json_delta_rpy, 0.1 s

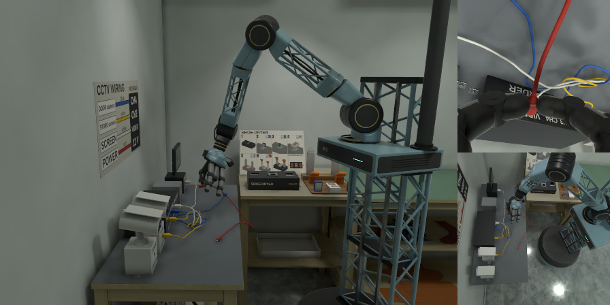R 614 -330 126, 43 13 -89, -17 98 6, 6, tips 0 -16 158, 30 94 176, 0 13 160, -30 95 176. Camera 1002 1164 611, -31 -93 -21, -95 32 1

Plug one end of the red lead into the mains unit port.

{"arm": {"position": {"x": -0.7, "y": -21.7, "z": -10.0}, "rotation": {"roll": -0.1, "pitch": 0.0, "yaw": -3.7}, "grip": 0.00}}
